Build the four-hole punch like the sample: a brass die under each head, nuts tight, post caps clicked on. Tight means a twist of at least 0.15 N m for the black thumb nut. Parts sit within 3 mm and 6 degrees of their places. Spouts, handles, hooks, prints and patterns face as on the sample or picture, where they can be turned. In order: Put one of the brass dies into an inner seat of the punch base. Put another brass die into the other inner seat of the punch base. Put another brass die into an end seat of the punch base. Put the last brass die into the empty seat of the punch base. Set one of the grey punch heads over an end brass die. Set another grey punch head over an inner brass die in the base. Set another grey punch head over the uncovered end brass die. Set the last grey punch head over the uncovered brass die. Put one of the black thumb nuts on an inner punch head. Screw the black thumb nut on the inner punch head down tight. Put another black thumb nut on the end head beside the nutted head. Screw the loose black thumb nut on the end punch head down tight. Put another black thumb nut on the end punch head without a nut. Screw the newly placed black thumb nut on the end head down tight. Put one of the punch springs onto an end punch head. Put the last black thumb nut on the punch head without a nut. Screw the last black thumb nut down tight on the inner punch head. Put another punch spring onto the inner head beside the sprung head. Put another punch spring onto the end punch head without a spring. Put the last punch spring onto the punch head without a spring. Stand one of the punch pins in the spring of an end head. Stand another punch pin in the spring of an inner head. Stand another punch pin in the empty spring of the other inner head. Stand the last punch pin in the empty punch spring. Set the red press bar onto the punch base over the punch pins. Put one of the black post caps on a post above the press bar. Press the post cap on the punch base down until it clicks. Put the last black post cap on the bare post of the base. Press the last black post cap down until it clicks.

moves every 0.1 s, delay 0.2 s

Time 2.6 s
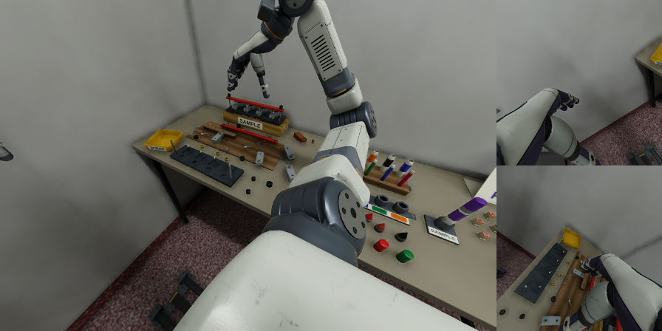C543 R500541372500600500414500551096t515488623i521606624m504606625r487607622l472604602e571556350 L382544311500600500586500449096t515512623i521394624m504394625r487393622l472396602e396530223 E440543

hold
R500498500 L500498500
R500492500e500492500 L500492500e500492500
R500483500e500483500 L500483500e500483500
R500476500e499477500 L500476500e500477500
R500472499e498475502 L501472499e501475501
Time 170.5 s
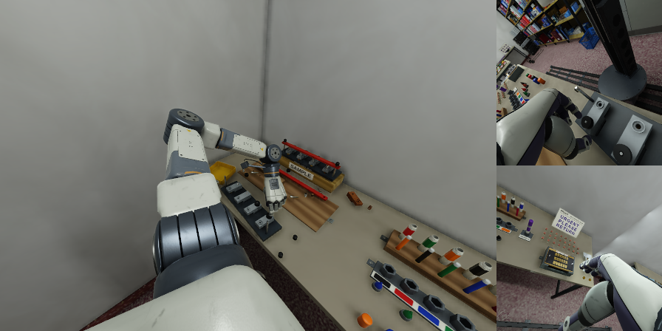C536 R614543140500600500592500539096t515488623i521606624m504606625r487607622l472604602e554559097 L521632363502600500480500598021t515478624i515428625m507456574r490460566l478460559e454545360 E567536

L486498540502482496500
L487499537502481497500
L489499534502481497500
L489499533502481497500
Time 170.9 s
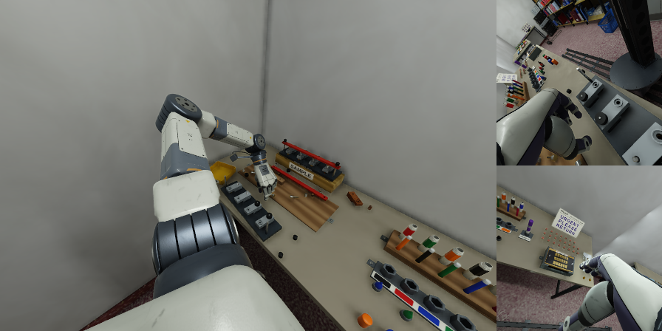C536 R615543140500600500592500539096t515488623i521606624m504606625r487607622l472604602e555559096 L515631380507600503456500590021t515478624i515428625m507456574r490460566l479461560e453539359 E567536

L489500532503482497500
L490501531503482497500
L490501530503481497500
L490501530503481498500
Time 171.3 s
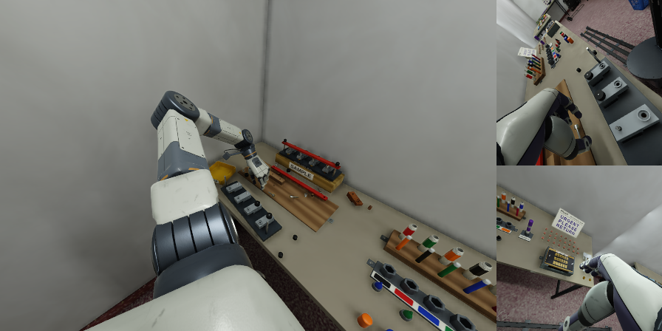C536 R615543140500600500592500539096t515488623i521606624m504606625r487607622l472604602e554559097 L511630394510599508433500575021t515478624i515428625m507456574r490460566l479461560e452538358 E567536

L490501531503481498500
L490502532503481498500
L489503533504481498500
L489503534504482498500
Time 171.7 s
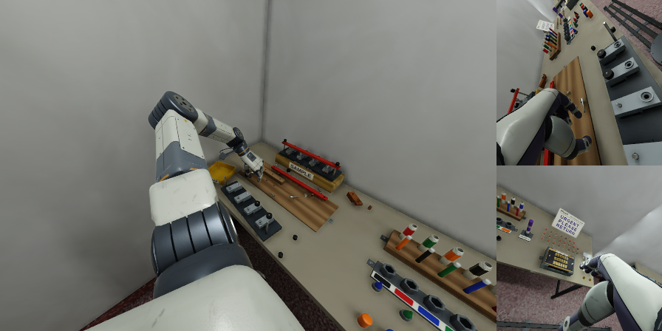C536 R614543140500600500592500539096t515488623i521606624m504606625r487607622l472604602e554559097 L507631407510598515415500553021t515478624i515428625m507456574r490460566l479461560e451538358 E567536

L488505537504482499500
L488507540504482499500
L488512538503485499500
L490515534503488499500
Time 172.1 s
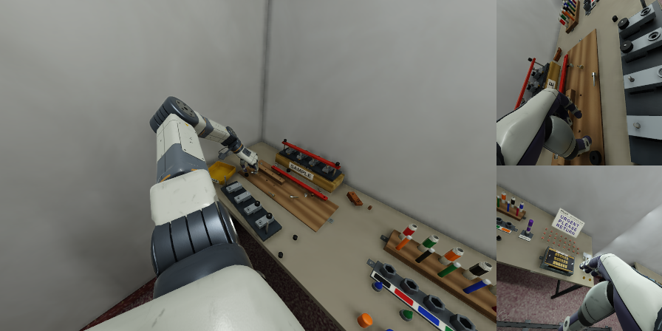C536 R615543140500600500592500539096t515488623i521606624m504606625r487607622l472604602e555559097 L502633422507597522405500530021t515478624i515428625m507456574r490460566l479461560e451543359 E567536

L493516522502492500500
L497513511
L499507503501498500500
L500502500501499500500
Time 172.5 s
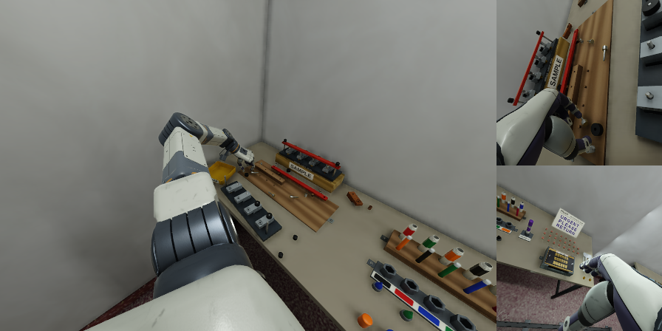C536 R615543140500600500592500539096t515488623i521606624m504606625r487607622l472604602e555559096 L499639432505597525402500518021t515478624i515428625m507456574r490460566l479461560e452554360 E567536

hold
hold
hold
L500507500
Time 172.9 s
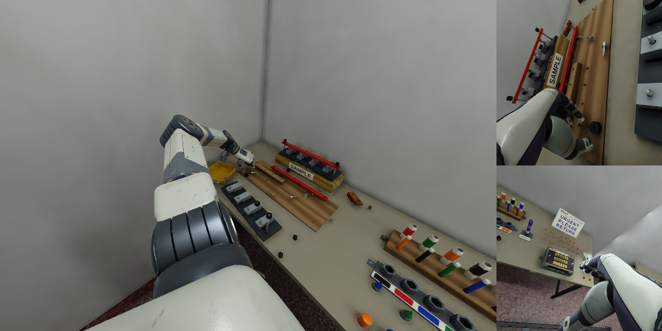C536 R615543140500600500592500539096t515488623i521606624m504606625r487607622l472604602e554559097 L499639432504597526401500517021t515478624i515428625m507456574r490460566l479461560e452554360 E567536

L500513500
L501517499
L501515500t500496500i500504500
L500512500
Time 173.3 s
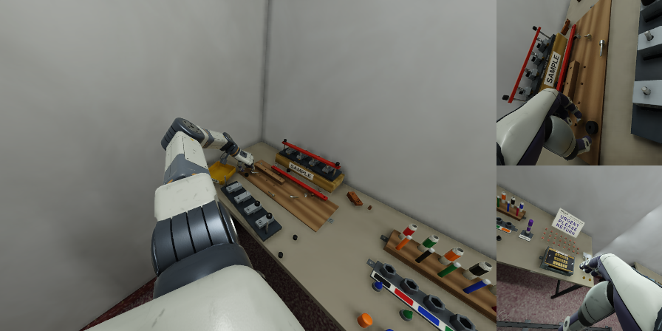C536 R615543140500600500592500539096t515488623i521606624m504606625r487607622l472604602e555559097 L499644432504597526401500517021t515478624i515428625m507456574r490460566l479461560e452557360 E567536

L500507500i500504500
L500504500t500497500i500504500
Lt500497500i500504500
Lt500497500i500504500
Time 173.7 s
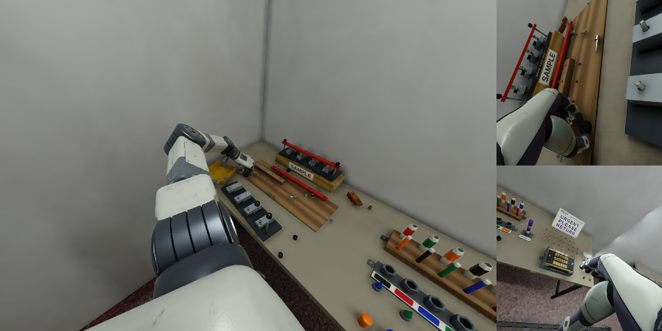C536 R615543140500600500592500539096t515488623i521606624m504606625r487607622l472604602e555559097 L499647432504597526401500517015t515474624i515433625m507456574r490460566l479461560e453561360 E567536

Lt500497500i500504500
Lt500501500i500501500
Lt501495499i501506498m500500499r500500499l500500499
Lt501488497i502512496m500500497r500500497l500500497
L500496500t501483495i502515495l501500497
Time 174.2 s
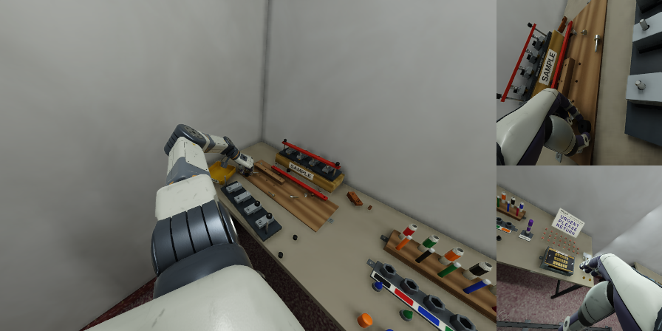C536 R615543140500600500592500539096t515488623i521606624m504606625r487607622l472604602e555559097 L499647432504597526401500517012t515473624i515436626m507456574r490460566l479461560e453561360 E567536

L500488500m500500497r500500497
L498475495500499500500t501484495i502515495m500500497r500500497l501499497
L495464484500498500500m500500497
L489464470500496500500m500500497r500500497l500500498
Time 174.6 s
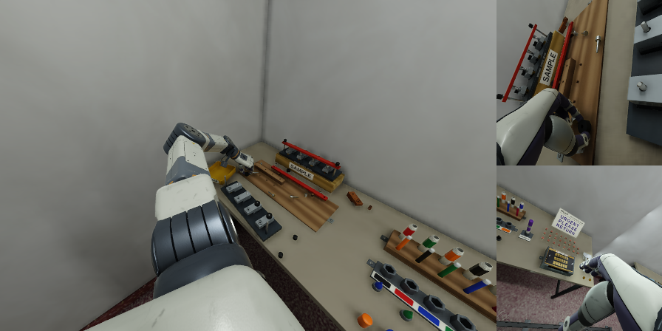C536 R615543140500600500592500539096t515488623i521606624m504606625r487607622l472604602e554559096 L499644432504597526401500517009t515471624i515437625m507456571r490460563l479461557e452555360 E567536

L483474456500494500500m500500497r500500497l500500498
L480487451499494500500
L481497453499495500500m500500497r500499497l500499498
L485503464499497500500
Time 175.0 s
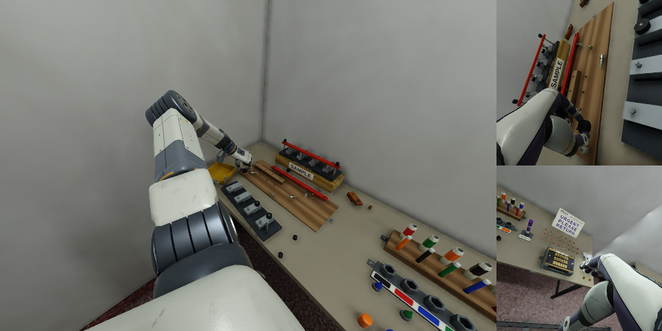C536 R614543140500600500592500539096t515488623i521606624m504606625r487607622l472604602e554559097 L493632419502596527401500510009t515470624i515437625m507456567r491460559l479460554e447529354 E567536

L491505477499498500500m500500497
L496504488m500499498r499499499l500499499e491500495
Le494503498
L500501499
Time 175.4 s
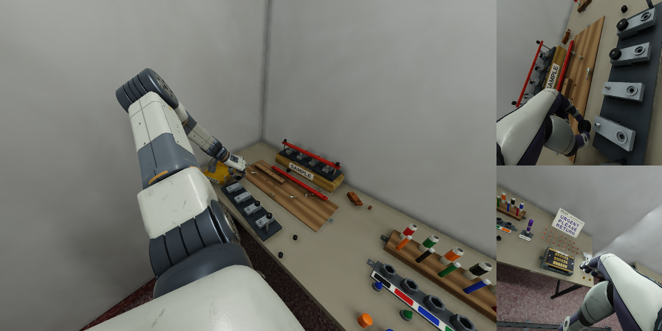C536 R615543140500600500592500539096t515488623i521606624m504606625r487607622l472604602e555559097 L488632406501597526400500506009t515470624i515437625m507456564r491459557l479459552e442524349 E567536

Lr500499499
hold
hold
L500502499
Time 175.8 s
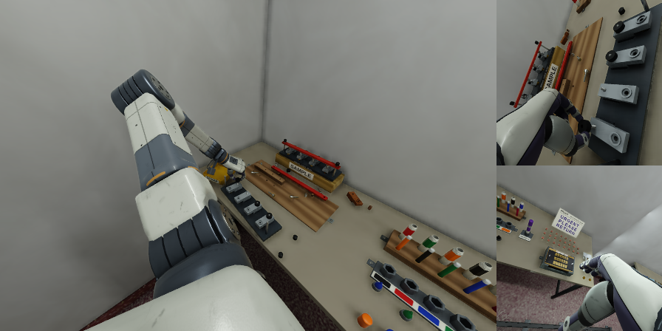C536 R614543140500600500592500539096t515488623i521606624m504606625r487607622l472604602e554559097 L488633405501597526400500506010t515470624i515437625m507455563r490458556l478459551e441525348 E567536

L500504498
L500505498
L500506498
L500506499
L500506499
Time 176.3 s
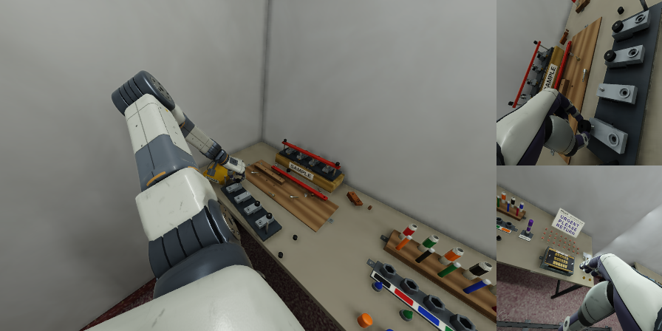C536 R615543140500600500592500539096t515488623i521606624m504606625r487607622l472604602e555559097 L488634404501597526400500506010t515470624i515437625m507455563r490458556l478459551e441526349 E567536

L500506500
L500506500
L500505500
hold
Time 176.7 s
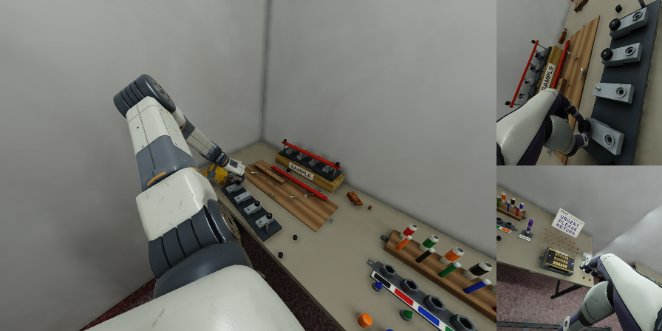C536 R615543140500600500592500539096t515488623i521606624m504606625r487607622l472604602e555559097 L488637404501597526400500506010t515470624i515437625m507455563r490458556l478459551e441528349 E567536

L500501500
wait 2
Lt501490498i501509498
Lt500498500i500502500
Lt500502500i500498500
Lt500504500i500496500
hold
Li500498500
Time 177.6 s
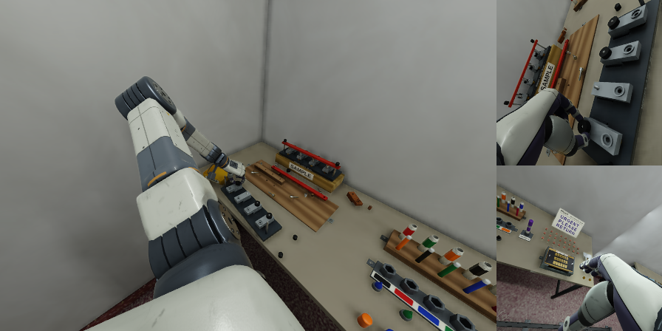C536 R615543140500600500592500539096t515488623i521606624m504606625r487607622l472604602e555559097 L488638404501597526400500506012t514473624i515436625m507455563r490458556l478459551e441528350 E567536

Li500498500m500501504r500500503l500500502
L500499500i500498500m500502507r500501504l500501503
L500499501497500500500m499502507r500503504l501502506
L500499502491500500500t501501500i500499500m499500506r500501505
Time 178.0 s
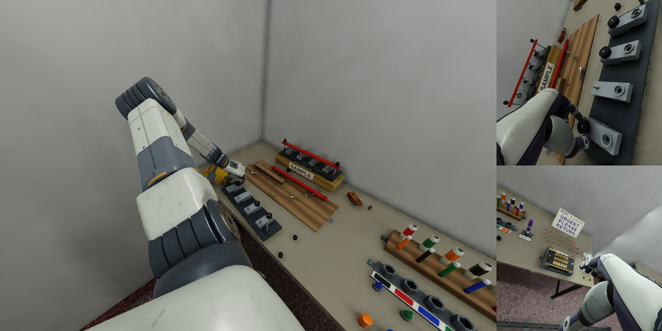C536 R614543140500600500592500539096t515488623i521606624m504606625r487607622l472604602e555559097 L488638404501597526400500506016t514475624i515432625m507456565r490458558l478459552e441528350 E567536

L499500506485500500500m500500502r500501505l500500503
L497501514482500501500m500500502r500500504l500500502
L493501511484500501500m500500502l500500502
L490501491491500501500r500500502
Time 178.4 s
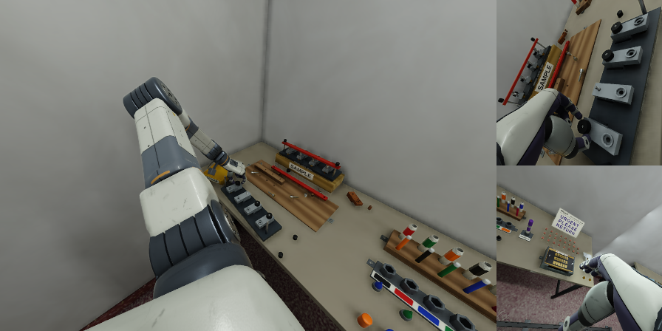C536 R615543140500600500592500539096t515488623i521606624m504606625r487607622l472604602e554559097 L487638405501599511400500506017t515476624i515431625m506457572r490460564l479460557e447531354 E567536

L494499477m500499502r500500501
L506498480
L515499496
L518500519
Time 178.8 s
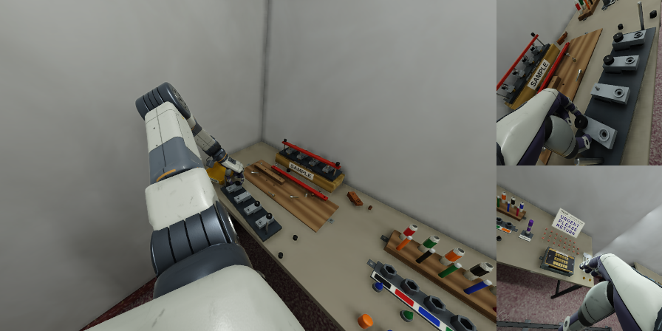C536 R615543140500600500592500539096t515488623i521606624m504606625r487607622l472604602e555558096 L485638401500600499400500506019t515476624i515428626m506457574r490460566l479461559e448530353 E567536

L509502527
L494501520
L484501502t497496500
L482499482t499499500
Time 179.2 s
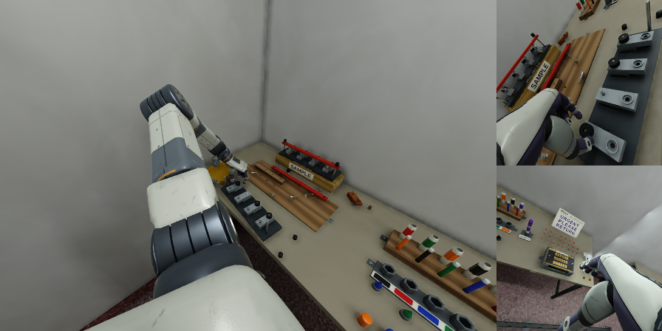C536 R614543140500600500592500539096t515488623i521606624m504606625r487607622l472604602e554559096 L490638407500600500400500506020t516478624i515430625m506456574r490460566l479460559e450535356 E567536

L491498473
L506499480
L516500498
L518501519
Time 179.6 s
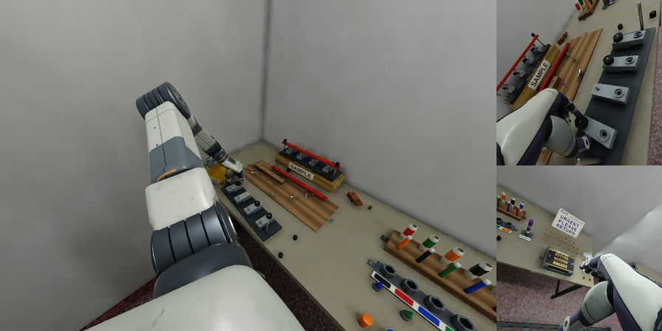C536 R615543140500600500592500539096t515488623i521606624m504606625r487607622l472604602e555559097 L485638401500600500400500506019t515476624i515428626m506456574r490460566l479460559e448530354 E567536

L509502526
L494501519
L484500502t498496500
L482499482t500499500
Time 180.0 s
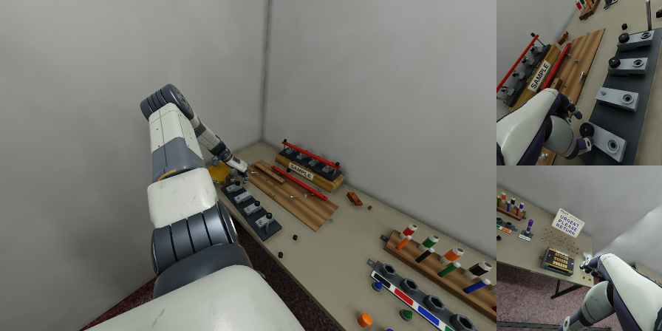C536 R615543140500600500592500539096t515488623i521606624m504606625r487607622l472604602e554559096 L490638407500600500400500506020t516478624i515430625m506456574r490460566l479460559e450535356 E567536

L491498473
L506500480
L516501498
L518501519
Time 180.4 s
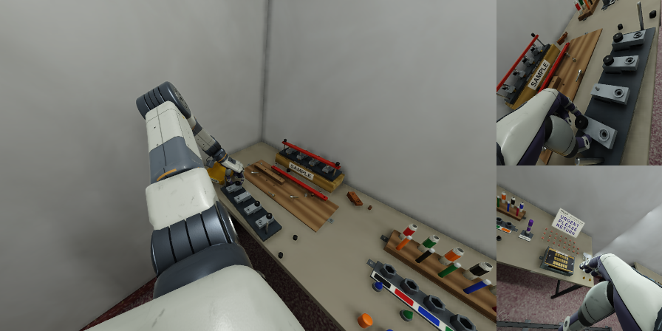C536 R615543140500600500592500539096t515488623i521606624m504606625r487607622l472604602e555559097 L485638401500600500400500506019t515476624i515428625m506456574r490460566l479460559e448530354 E567536

L509501527
L494500519
L484500502t498496499
L482499482
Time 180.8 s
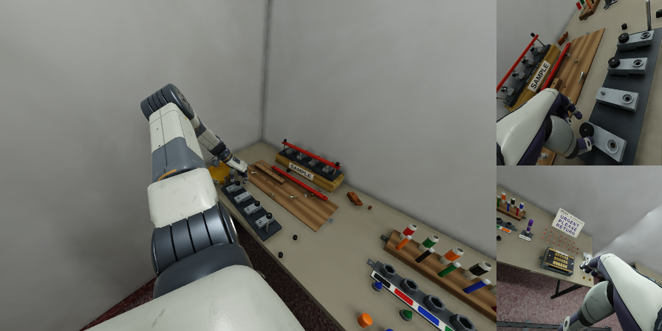C536 R614543140500600500592500539096t515488623i521606624m504606625r487607622l472604602e554559096 L490638408500600500400500506020t516478625i515430625m506456574r490460566l479460559e450535356 E567536

L491499473
L506500480
L516500498
L518500519
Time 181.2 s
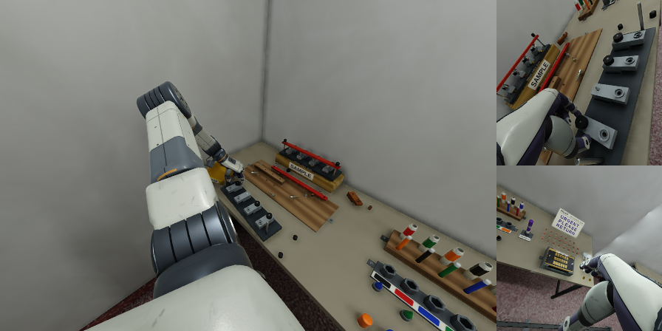C536 R615543140500600500592500539096t515488623i521606624m504606625r487607622l472604602e555559097 L485638401500600500400500506018t515476624i515428625m506456574r490460566l479460559e448530354 E567536

L509501527
L494501520
L484501502t498496500
L483499481t500499500
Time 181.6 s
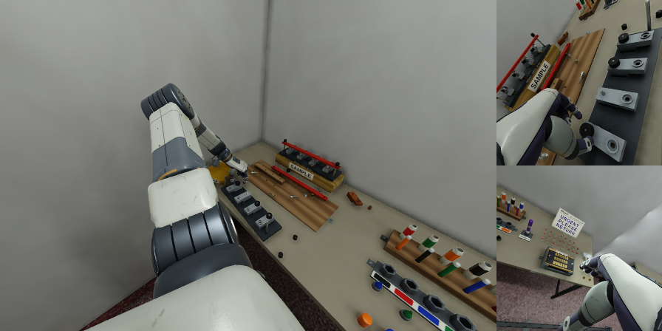C536 R615543140500600500592500539096t515488623i521606624m504606625r487607622l472604602e555559097 L490638408500600500400500506019t516478624i515430625m506456574r490460566l479460559e450534356 E567536

L492498473
L506499480
L516500498
L517501519
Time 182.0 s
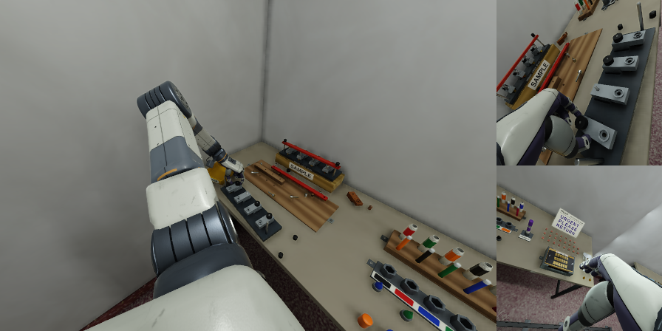C536 R615543140500600500592500539096t515488623i521606624m504606625r487607622l472604602e555559097 L485638401500600500400500506018t515476624i515429625m506456574r490460566l479460559e449529354 E567536

L508502527
L494501520t497498500
L484500503
L482499482
